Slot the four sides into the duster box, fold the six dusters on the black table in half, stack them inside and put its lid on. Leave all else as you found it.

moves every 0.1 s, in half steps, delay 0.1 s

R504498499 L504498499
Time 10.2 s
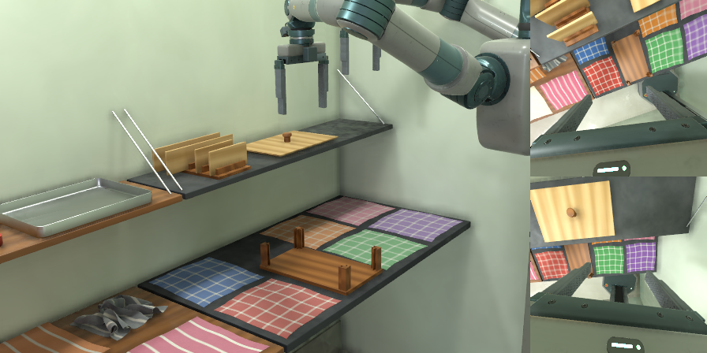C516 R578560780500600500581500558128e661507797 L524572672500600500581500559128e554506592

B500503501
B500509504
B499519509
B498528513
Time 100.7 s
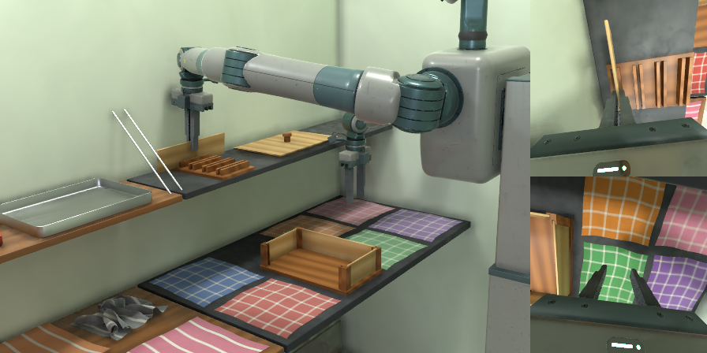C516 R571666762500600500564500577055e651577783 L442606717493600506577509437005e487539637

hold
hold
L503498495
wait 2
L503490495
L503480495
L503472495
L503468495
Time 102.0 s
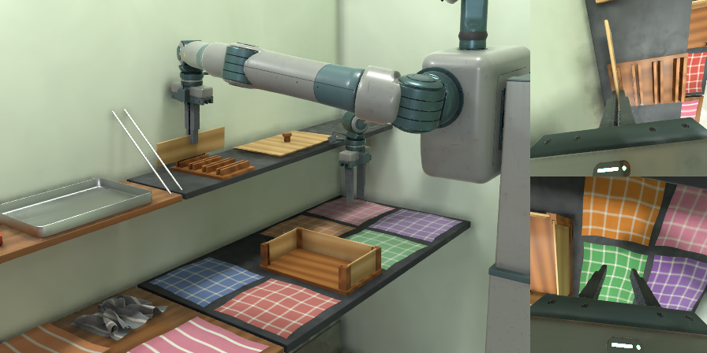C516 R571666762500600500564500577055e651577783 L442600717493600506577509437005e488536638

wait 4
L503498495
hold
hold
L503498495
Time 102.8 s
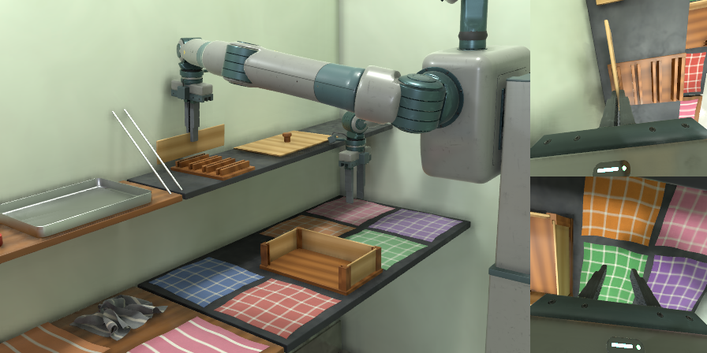C516 R571666762500600500564500577055e651577783 L442599717493600506577509437005e488535637

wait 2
L508476490e504486507
L518458483500498500500e500472494
L545452466499490498500e488458456
L573462446499482498500
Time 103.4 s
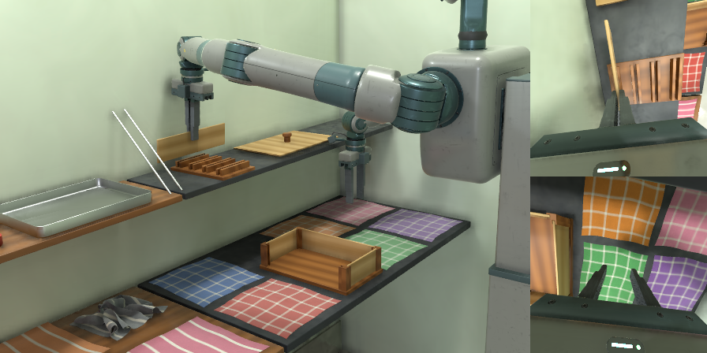C516 R571666762500600500564500577055e651577783 L444596716493600506578509438005e487531634

L597476429499474496500
L611488419498470494500
L618494415496468493500e477472411
L620498415496466493500e483472420
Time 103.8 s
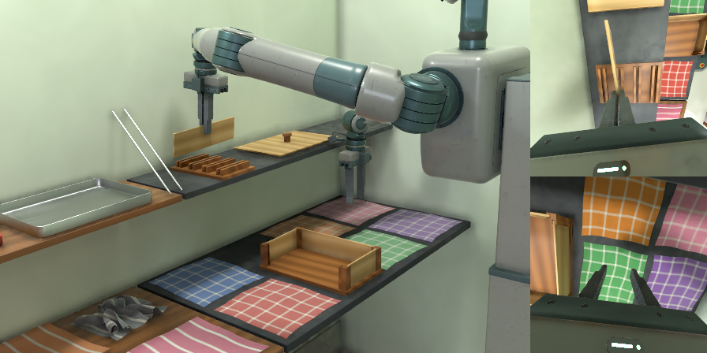C516 R571666761500600500564500577055e651577783 L458592706493600505585509449005e482525618

L621500417496466491500e489472426
L621500417496466493500e491478434
L621500417496466493500e494478437
L619502417496466493500e495482443
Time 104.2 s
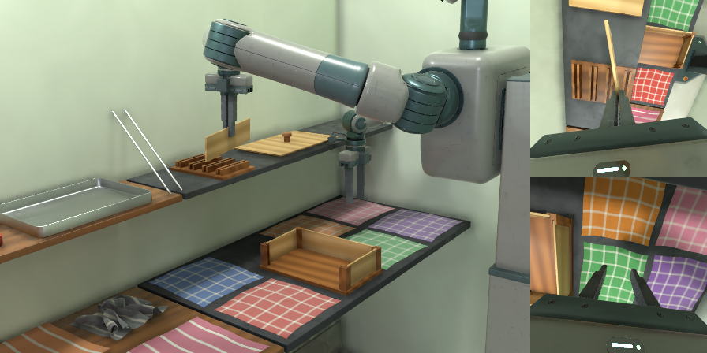C516 R571666761500600500564500577055e651577783 L478593693495600502594505467005e481520605

L615506420496466493500e497484451
L609512428498464492500e500486461
L599520437498462494500
L593528445498460494500
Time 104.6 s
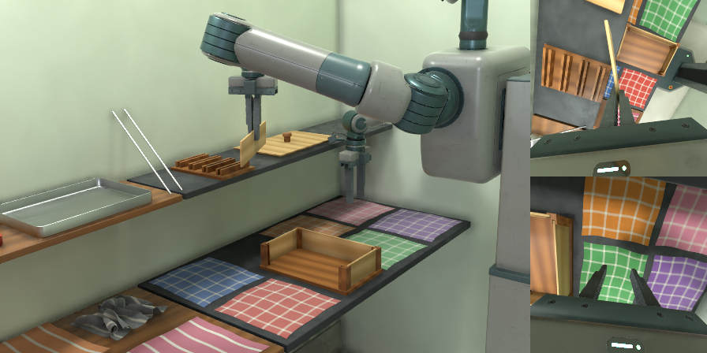C516 R571666761500600500564500577055e651577783 L493594683498600501598503483005e481517597

L583538453497458497500
L575546462499456496500
L565554473499456498500
L557562479499454498500
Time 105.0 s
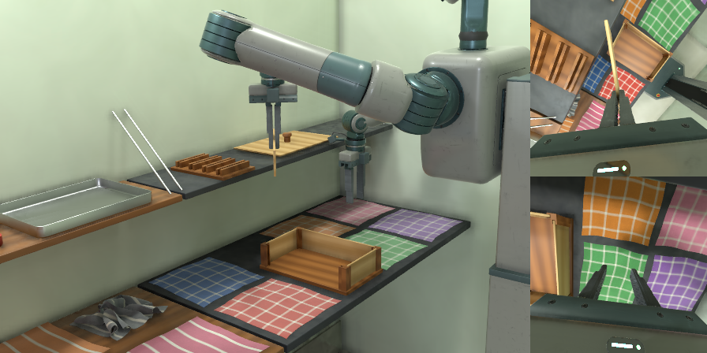C516 R571666761500600500564500577055e651577783 L506600676499600500600501505005e481517596

L550568485499454498500e496516526
L546572488499452498500
L545572490502452499500
L545572490502452499500
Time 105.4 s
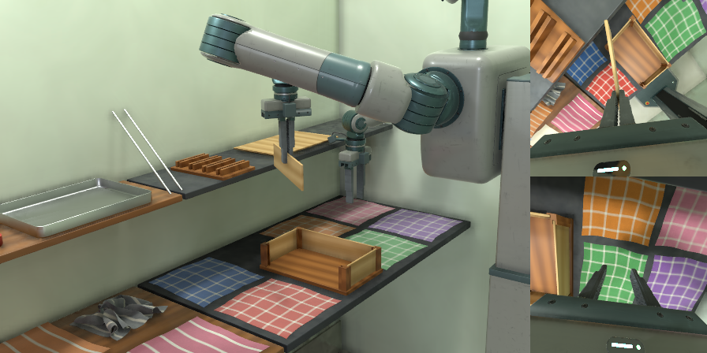C516 R571666761500600500564500577055e651577783 L514611674500600500595500530005e480520600

L544572488502452499500
L546572488500452500500
L545572490500452500500e499532542
L543574491500452500500e500536546
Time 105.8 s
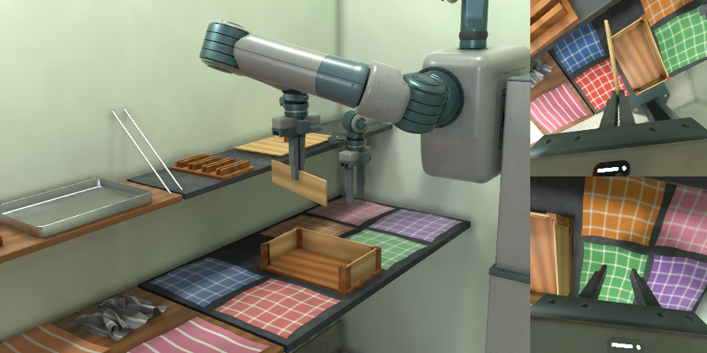C516 R571666761500600500564500577055e651577783 L521622673499600500584500554005e479525606

L538580496500456500500e498546546
L533588500502462499500e498556548
L521598511502472499500
L513608519502482499500
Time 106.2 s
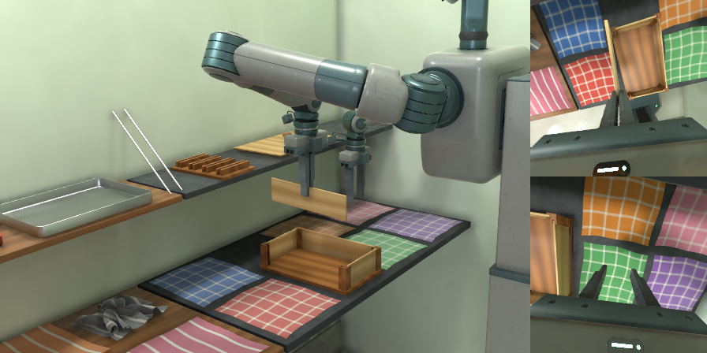C516 R571666762500600500564500577055e651577783 L526635673499600500569501572005e479532614

L503618528500490500500
L495624535e503592551
L483616539e505586544
L474604542e508578537
